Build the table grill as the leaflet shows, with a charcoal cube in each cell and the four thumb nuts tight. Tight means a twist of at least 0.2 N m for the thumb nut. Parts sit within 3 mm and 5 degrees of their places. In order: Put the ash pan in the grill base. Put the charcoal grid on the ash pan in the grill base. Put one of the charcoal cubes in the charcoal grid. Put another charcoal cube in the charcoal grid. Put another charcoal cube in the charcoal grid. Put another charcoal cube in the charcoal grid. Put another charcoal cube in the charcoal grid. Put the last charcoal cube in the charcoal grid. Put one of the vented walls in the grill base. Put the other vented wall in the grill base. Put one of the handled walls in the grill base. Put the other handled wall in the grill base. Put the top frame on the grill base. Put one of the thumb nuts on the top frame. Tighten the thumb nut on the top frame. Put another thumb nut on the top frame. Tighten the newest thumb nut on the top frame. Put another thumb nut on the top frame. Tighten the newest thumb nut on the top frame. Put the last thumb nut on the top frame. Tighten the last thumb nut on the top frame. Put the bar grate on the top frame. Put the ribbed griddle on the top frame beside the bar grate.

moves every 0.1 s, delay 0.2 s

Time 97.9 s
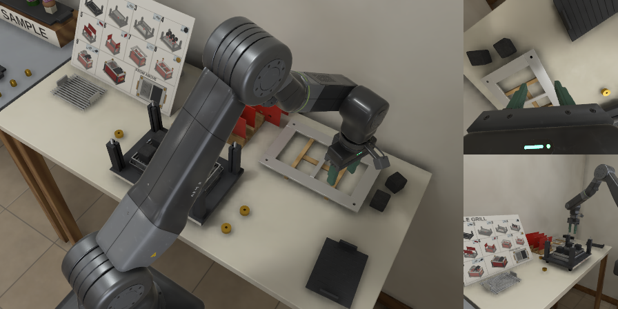C551 R577725411499600500421500438056e513611379

R536511494500486499500
R529509494500488499500
R521506496500491499500
R514504497500494499500
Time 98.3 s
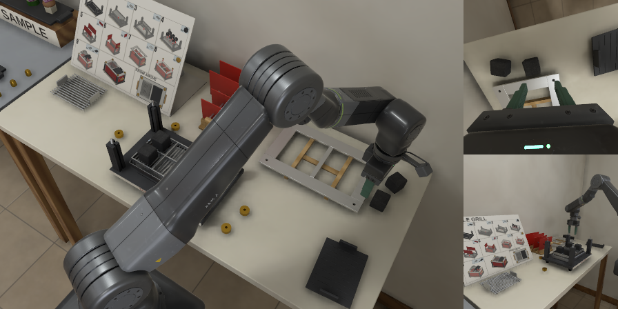C551 R594730408499600500437499423056e522621379

R507502499
R502500499501499500500
hold
R499499500500500499500
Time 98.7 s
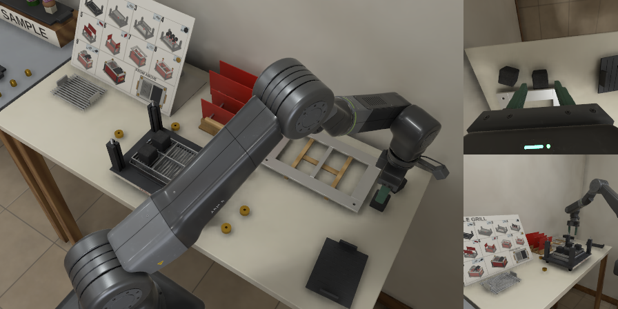C551 R601733407499600500445500417056e527626379

hold
hold
hold
hold
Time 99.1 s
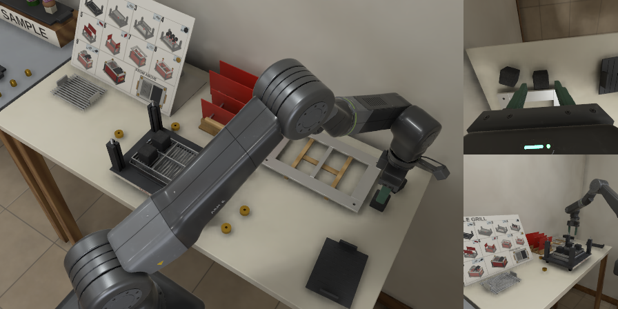C551 R601733407500600500445500416056e527626379

hold
R497498500
hold
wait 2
R498505500
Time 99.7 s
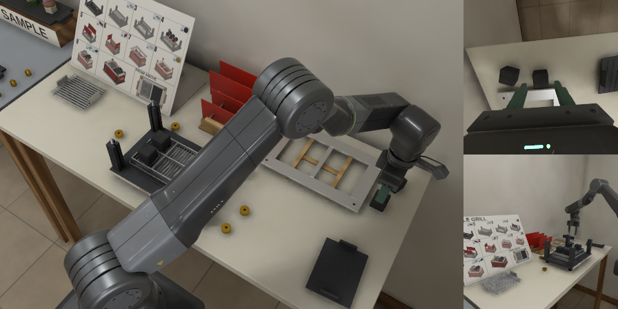C551 R601733407500600500445500417056e526626379

R498511500
R498516500
R498517500
R498516500
R498513500500500500500
